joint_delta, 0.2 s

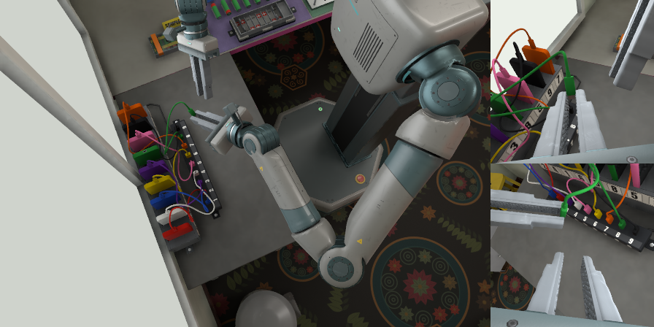R joints 67 58 -77 131 78 -56 53, 498 -133 228, 19 57 -80, 36 -80 -49, 25. L joints 55 33 -74 126 38 -53 31, 546 -70 227, 40 -72 -56, -87 -49 -1, 11. Torso joints 803. Base. Camera 609 388 1226, -12 -27 -96, -91 42 0

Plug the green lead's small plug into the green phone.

R509501523436650526361500 L500495500496498499500489 B500500500
